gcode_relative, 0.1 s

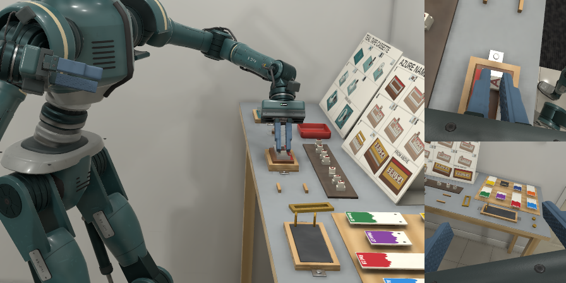R 290 -345 315, 82 52 -24, 57 -72 39, 110. L 468 241 56, 25 -57 -79, -91 -41 0, 13. Base. Camera 930 -1292 554, -38 88 -29, 91 40 3

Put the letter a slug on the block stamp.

T2 G91 G1 X0.0 Y0.0 Z0.0 A0.0 B0.0 C0.0 S9.2
